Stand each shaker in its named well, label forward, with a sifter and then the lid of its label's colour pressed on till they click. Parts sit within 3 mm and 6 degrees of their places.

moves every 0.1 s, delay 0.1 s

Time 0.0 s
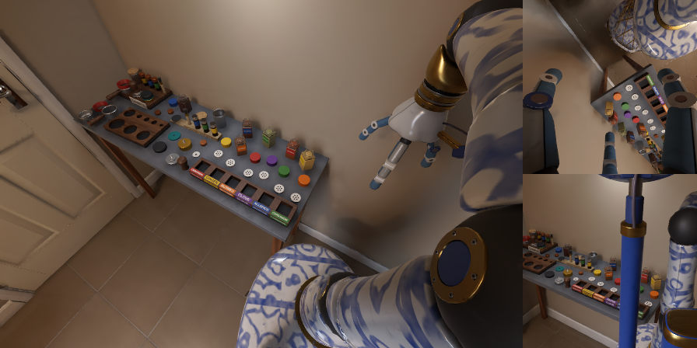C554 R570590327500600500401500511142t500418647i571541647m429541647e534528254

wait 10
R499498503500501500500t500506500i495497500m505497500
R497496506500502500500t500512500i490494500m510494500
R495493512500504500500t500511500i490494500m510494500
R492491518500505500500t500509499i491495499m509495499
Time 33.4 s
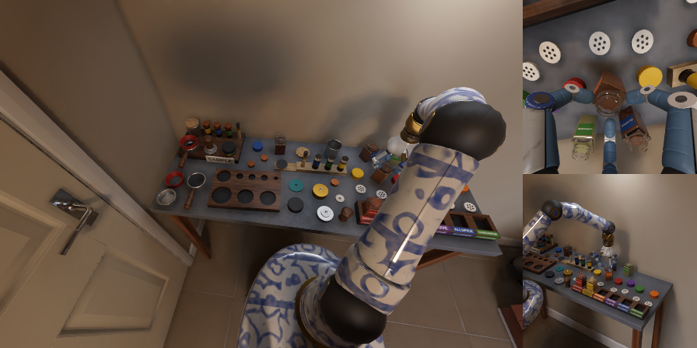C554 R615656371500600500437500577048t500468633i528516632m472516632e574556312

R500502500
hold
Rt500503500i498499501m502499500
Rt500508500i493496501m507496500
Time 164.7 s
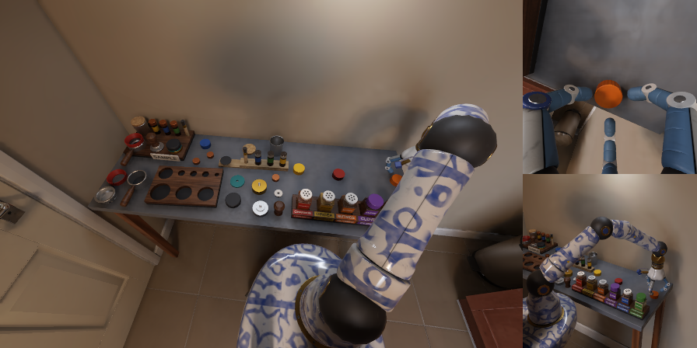C554 R632667367500600500511500599056t500464637i531518637m469518637e582566316

R500518500
R500512500
R500506500
hold
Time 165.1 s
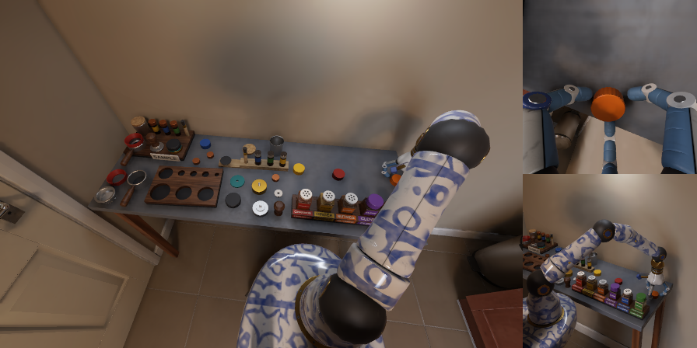C554 R632673367500600500511500599056t500464637i531518637m469518637e583568317

hold
Rt500502498i498499497m502499497
Rt500509495i493496495m507496495
Rt500512496i490494496m510494496
Ri490494498m509495498
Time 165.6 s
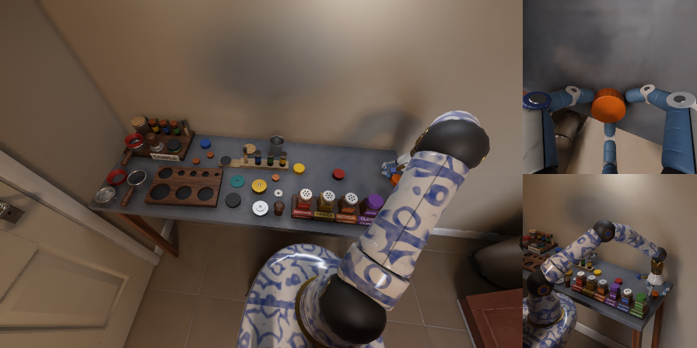C554 R631673367500600500511500599042t500472634i526515633m474515634e583568317

Rt500499502i499499499m502499499
Rt500495502i496498497m504497497
Rt500499500i493496495m507496495
Rt500503499m508496496
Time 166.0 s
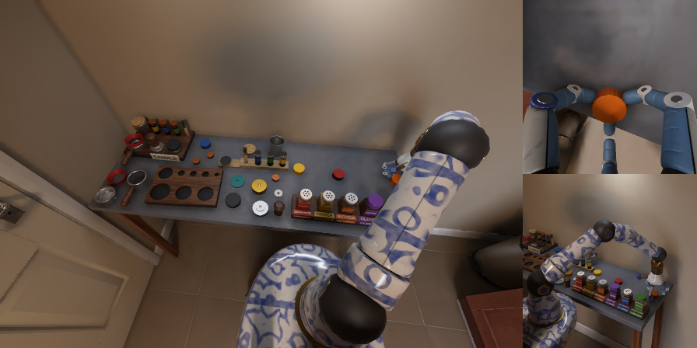C554 R631673367500600500511500599041t500469636i524513632m476513632e583568317

Rt500504498i495497498m506498497
Rt500504498
hold
hold
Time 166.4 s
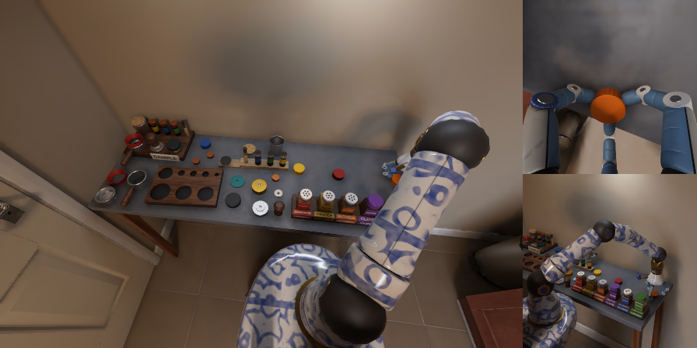C554 R631673367500600500511500599040t500469635i524513632m476513632e583568317

R499492499m505497498
R497482498t500504498
R489467494
R479456489
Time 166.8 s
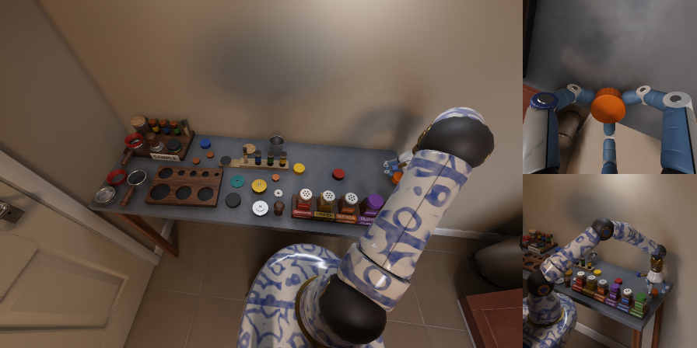C554 R629666366500600500512500599040t500470635i524513632m476513632e580563314

R465449481
R453447474
R446450470
R444457469
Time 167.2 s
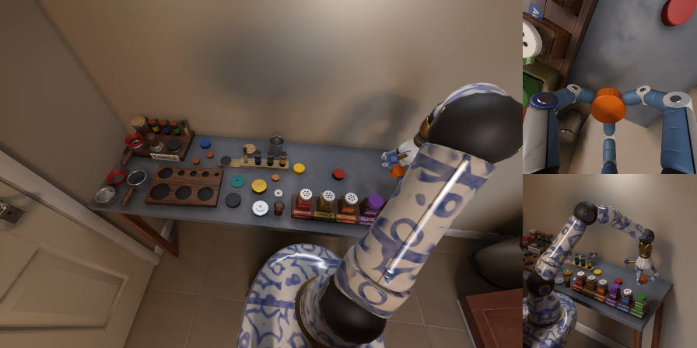C554 R611644357501600501512499599040t500470635i524513632m476513632e565543300

R442472469
R442486469t500504498i496497499m504497499
R444495470
R446499471
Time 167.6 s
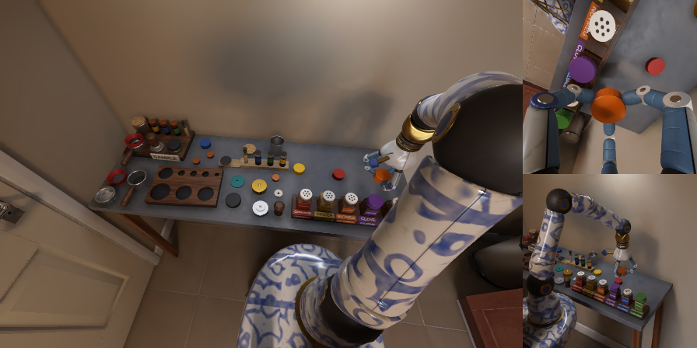C554 R587636343501600501512499599041t500470635i524513633m476513633e550532282

R454501475
R465503481
R480509489
R491513496
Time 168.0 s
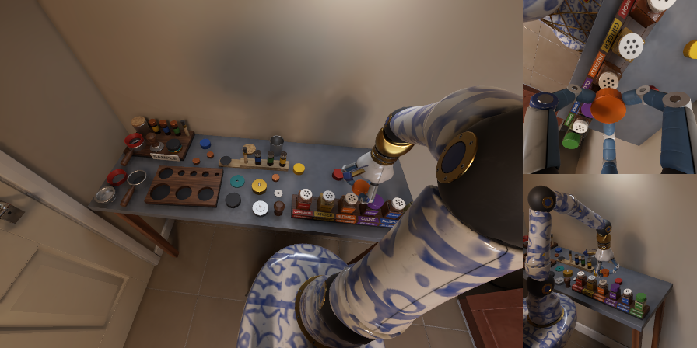C554 R572637335501600501511499599041t500470635i524513633m476513633e545529273

R497513499
R499510500499500500500
R500506500
Ri496496498m504496498
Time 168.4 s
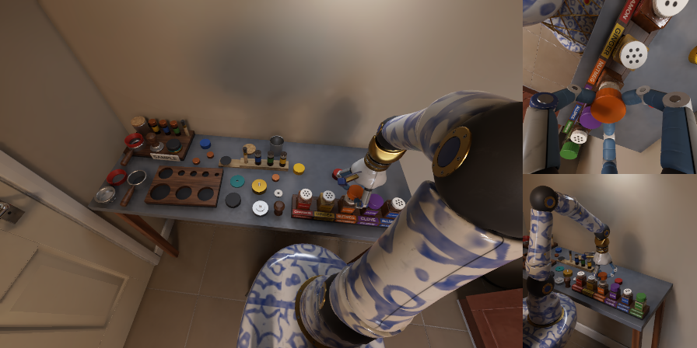C554 R571642335501600499512501599041t500470635i524513633m476513633e545529275

hold
R500500500
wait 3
R500506501500500501500
R501511501500500502500
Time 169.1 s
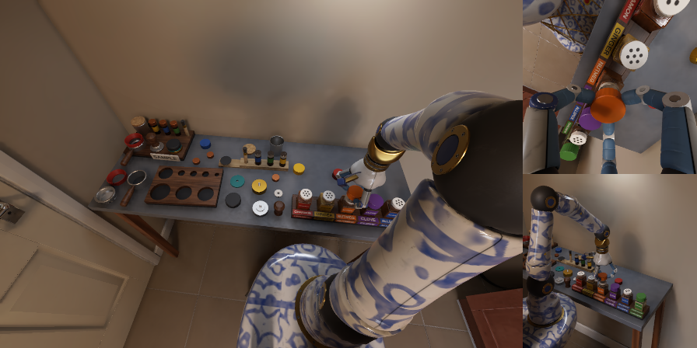C554 R571642335500600499512501599041t500469635i524512633m476512633e546530276

R501512501
R501509500500500501500
R500509500
R500510500
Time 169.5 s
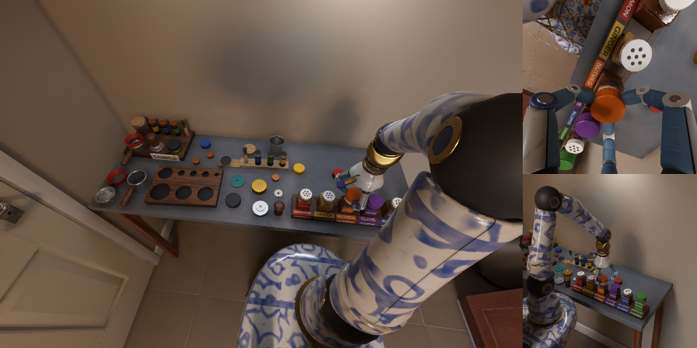C554 R571647335498600499511501599041t500469635i524512633m476512633e547531280

R500509500
R500507500
R500506500
R500504500t500505497i498497499m503498499
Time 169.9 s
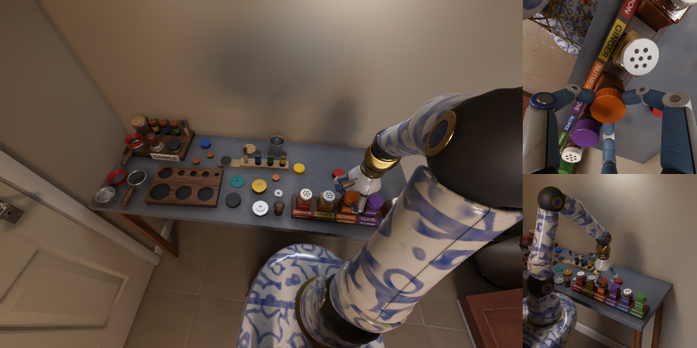C554 R571651335498600499512501599041t500469635i524512633m476512633e548531282

Rt500501500i499499500m501499500
R500500500t500499500i500501500m499500500
Rt500499500i501501500m499501500
Rt500498500i502501500m498501500
Rt500498500i502501500m498501500
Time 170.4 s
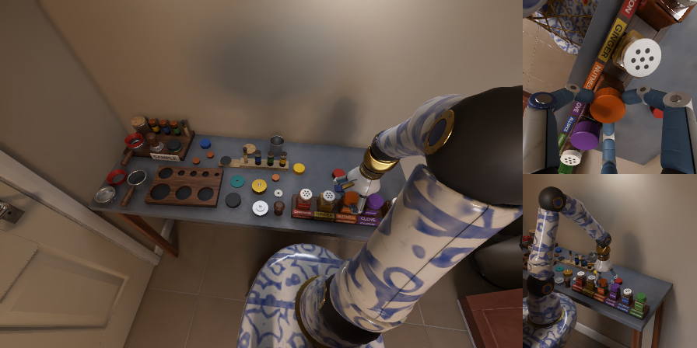C554 R571651335498600499511501599045t500467635i526513633m474513633e548531282

Rt500495503i505503503m495503503
Rt500497501i505503503m495504503
Rt500499500i503503502m497503502
R499495499500500499500t500502499i501502501m499502501
R499487499501500498500
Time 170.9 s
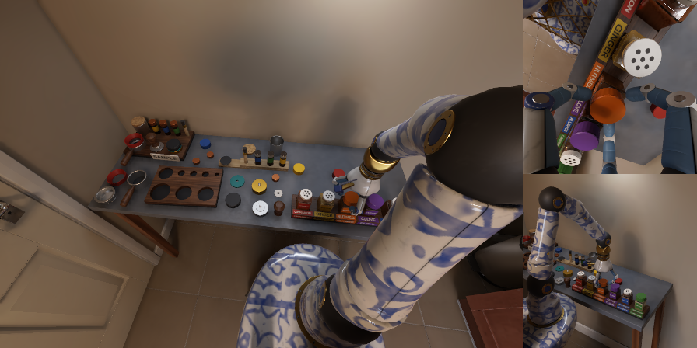C554 R571651335499600499511501599054t500465636i530517636m470517636e548531281

R499485498
R499489499
R500493500t500505497i496498497m505498497
R500496501
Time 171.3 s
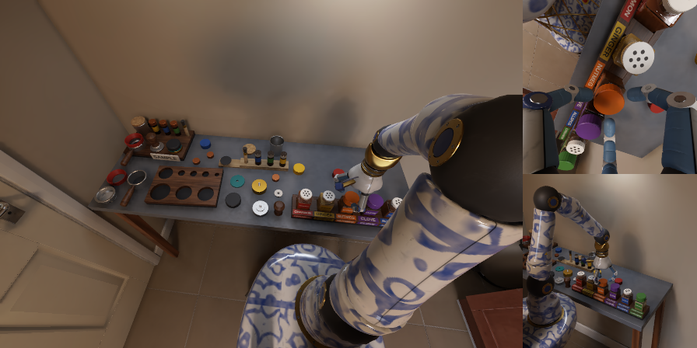C554 R571646335500600500512500599053t500466636i530517636m470517636e546530277

Ri496498497m504498497
Ri497498499m503498499
Ri496498500m505497500
Rt500501500i495497500m505497500
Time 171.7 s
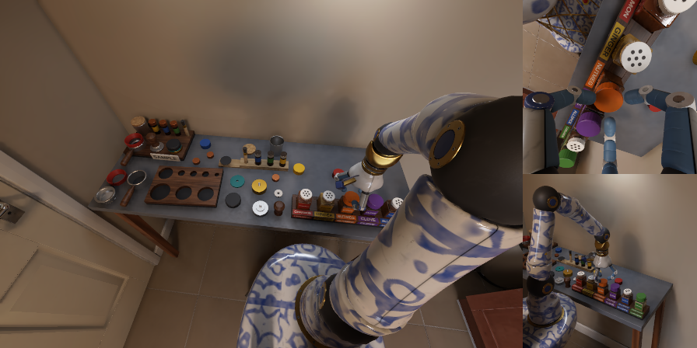C554 R571645335500600500512500599042t500470633i525515633m475514633e546530277

Rt500502500i495497500m505497500
Rt500504500i495497500m505497500
Rt500506500i495497500m505497500
Ri495497500m505497500
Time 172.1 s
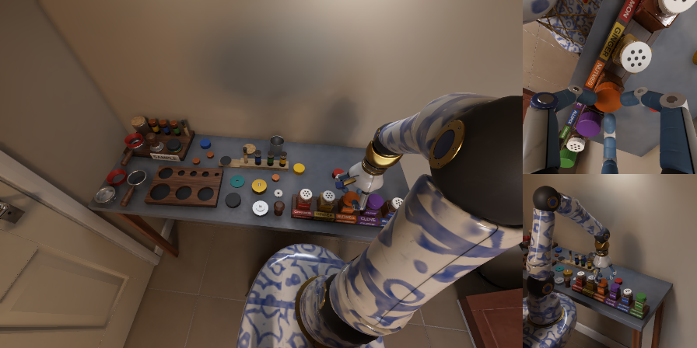C554 R571645335500600500511500599031t500474633i520511633m481511633e546530277

Rt500504500i495497500m505497500
Rt500504500i495497500m505497500
Rt500504500i495497500m505497500
R500501500t500505500i495497500m505497500
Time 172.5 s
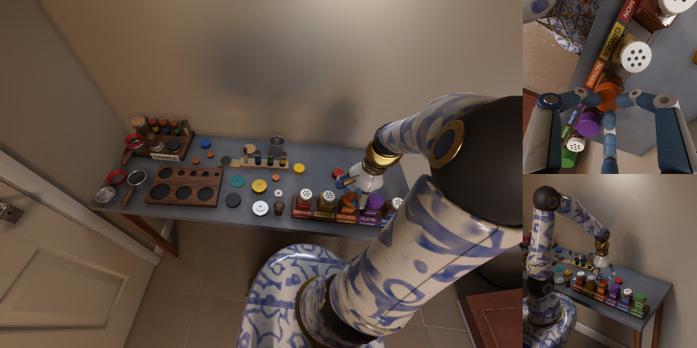C554 R571645335500600500511500599018t500479633i514508633m487507633e546530277

R500502500t500505500i495497500m505497500
R500503500t500505499i495497499m505497499
R500505500t500505499i495497499m505497499
R500507500t500505500i495497500m504497500
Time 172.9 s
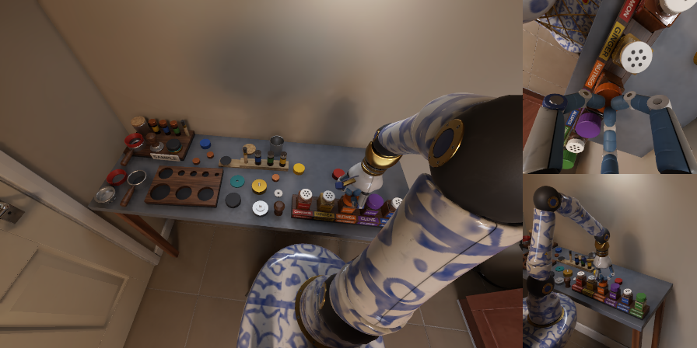C554 R571647335500600500511500599005t500485632i508504633m493504633e546530278

R500508500t500504501i496498500m503498500
R500510500t500504500
R501513500t500505500
R501515500
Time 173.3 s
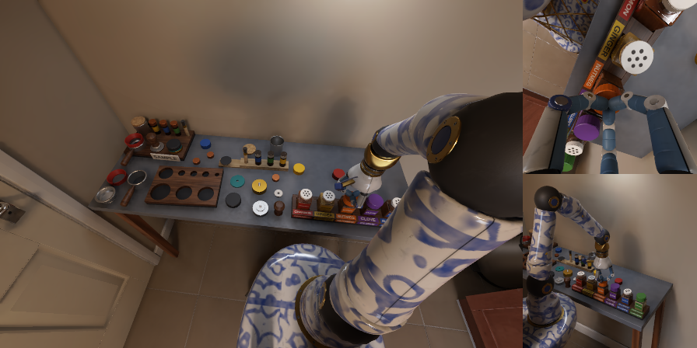C554 R571648336500600501511499599000t500490632i507502632m493502632e547530280

R501515500
hold
Rm501501501
Ri499500501
Rt500499500i499501500m501501500
R501512501t500508495i488494491m512494491
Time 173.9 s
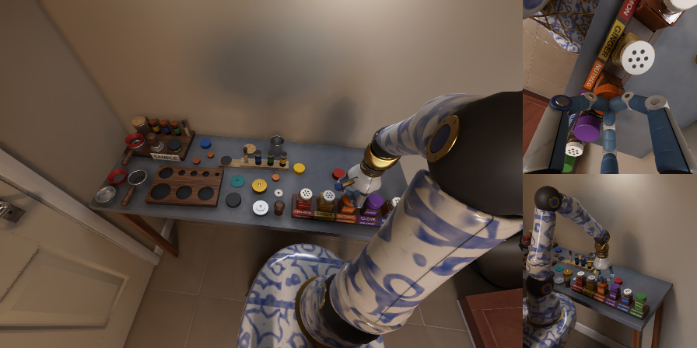C554 R571648336500600501511499599000t500491631i507504632m493503632e547530280

R500507500t500514490i481489483m519490483
R500498500t500511493i484492487m516492487
R500487501t500496501i500501499m500501499
R501476508t500479506i518512506m481512506
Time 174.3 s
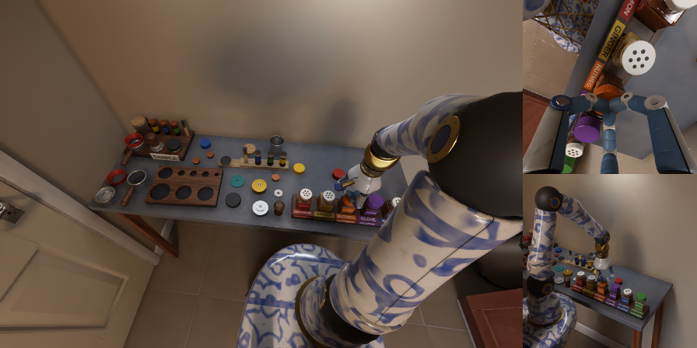C554 R571647335500600500512500599000t500492630i506502630m495502630e546530278

R502471517t500475505i525516507m474516507
R504482530t500479504
R505500542
R506520550t500496501
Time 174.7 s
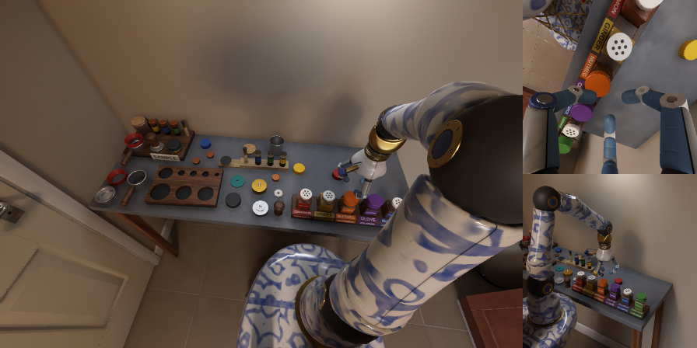C554 R572639347500600500511500599052t500466636i529517637m470517637e548532284

R507537555
R506545551
R505545543
R503535531
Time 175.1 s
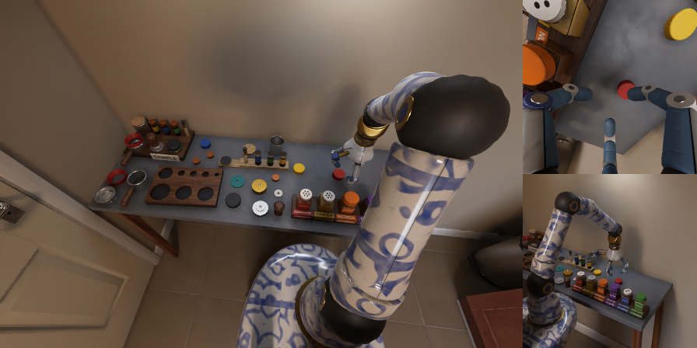C554 R575656368500600499511501599055t500465637i531518637m469518637e553544307

R502525519
R501514509
R501506503
hold
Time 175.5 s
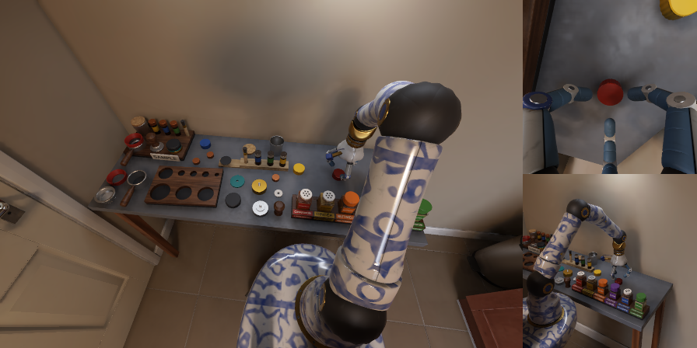C554 R575663374500600499511501599055t500465637i531518637m469518637e555549314

R500500500
hold
hold
hold
R500504500
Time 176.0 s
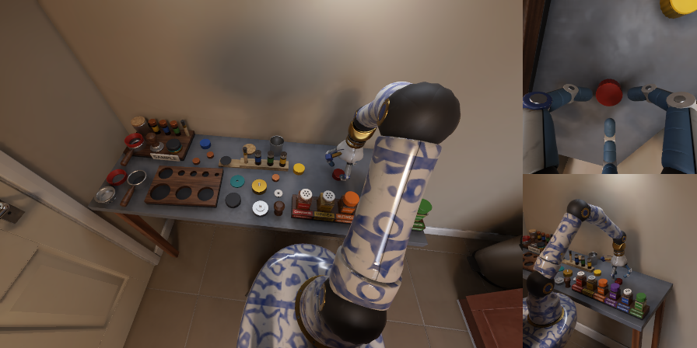C554 R575663374500600500511500599055t500465637i531518637m469518637e555549314

R500509501
R500516501
R500520501
R500518500
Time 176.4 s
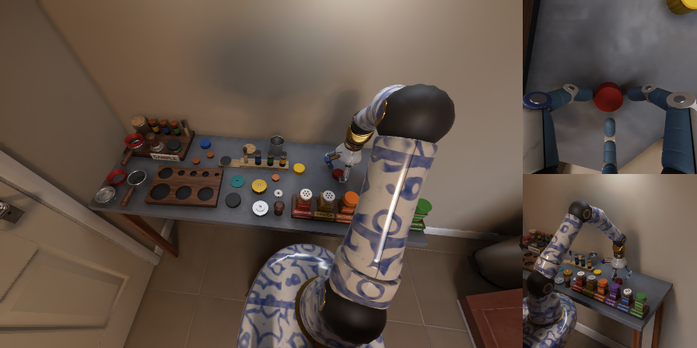C554 R575670374500600500511500599055t500465637i531518637m469518637e556552317

R500512500
hold
R500501500
Rt500502499i498498497m503498497
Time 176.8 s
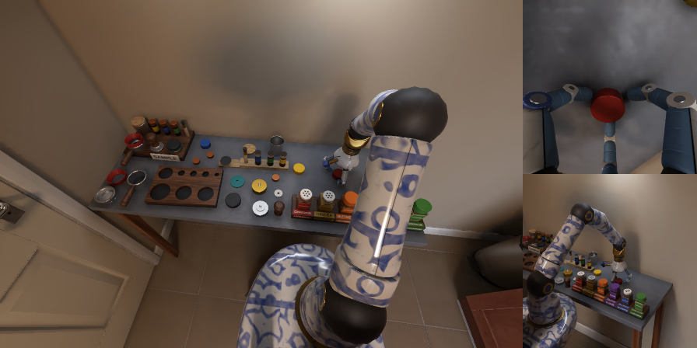C554 R575673374500600500511500599055t500465637i531518637m469518637e556554318

Rt500509496i493496496m508496496
Rt500512496i490494496m511494496
Ri491495498m509495498
Rt500494502i498499498m502498498
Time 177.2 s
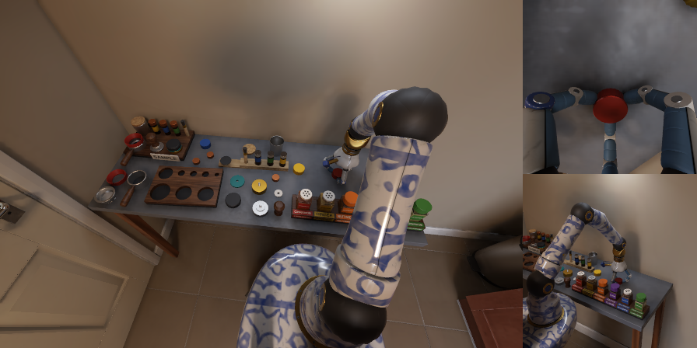C554 R575673374500600500511500599041t500472634i525515634m475515634e556554318

Rt500496501i495497496m504497496
Rt500501500i492496495m507496495
Rt500505498
Ri494497498m505498498
